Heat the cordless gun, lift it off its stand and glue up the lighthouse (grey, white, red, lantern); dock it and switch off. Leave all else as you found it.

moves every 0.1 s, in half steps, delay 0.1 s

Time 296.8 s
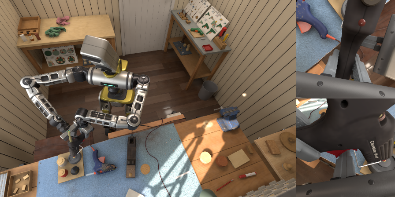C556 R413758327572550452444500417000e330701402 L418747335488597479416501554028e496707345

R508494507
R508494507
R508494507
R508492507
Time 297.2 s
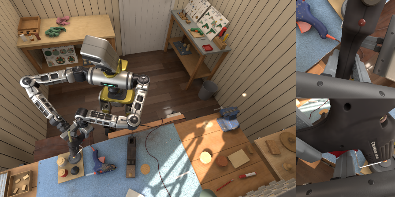C556 R414758327572550452444500417000e330701402 L418747336488597479416501554028e496707345

R508492507
R508492507
R510492508
hold
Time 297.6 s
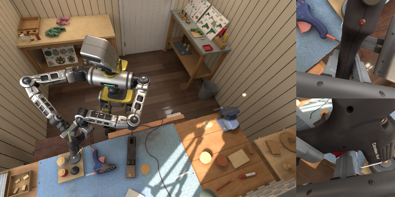C556 R414757328572550452444500417000e330700403 L418747336488597479416501554028e496707345

R508494507
R508494507
hold
hold
R503506497
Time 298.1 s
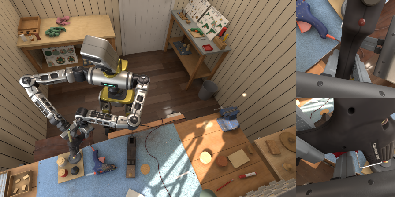C556 R414757328572550452444500417000e330699403 L418747336488597480416501554028e496707345

R494514492
R473500505
R451478519500498500500 L496496499
R438474508502494507500e485490543 L504484501e503498499
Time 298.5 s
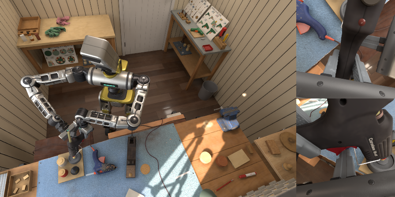C556 R410757328572550453445500416000e329702405 L417747335486597479416500555028e496707345

R436484484506488515540 L511470506e505478498
R442498454510482520540 L536470517
R448510437512478525540 L562478528
R450512430512478527540 L575484534
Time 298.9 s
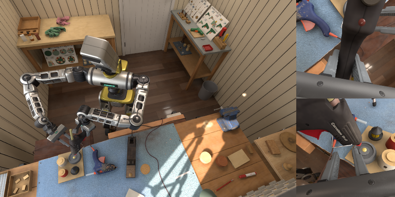C556 R396755323570561463454499411039e328700407 L423742338486597478416500554028e499705344

R450512432512480527536 L574488536
R449512434511480529500 L557492530
R450512436509480529500 L538494519
R458508450507484523500 L520498509
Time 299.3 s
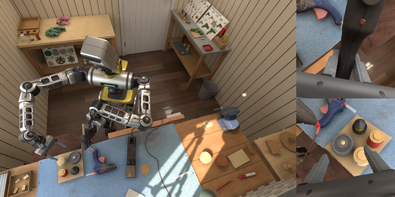C556 R385757308560577481470499405076e337698390 L437739344486597478416500554028e512705344

R469504466505490517500
R482502483503494510500 L499498502
hold
hold
